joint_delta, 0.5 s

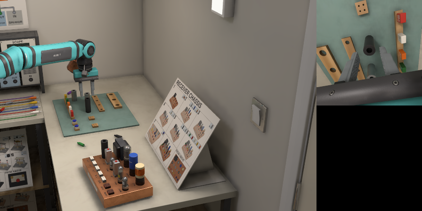R joints 30 10 89 0 81 -55, 664 -346 107, 0 0 -100, -42 91 0, 41. Base. Camera -1236 -869 948, 90 8 -42, 9 -100 0

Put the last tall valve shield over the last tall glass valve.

R500503531500465500500 B500500500
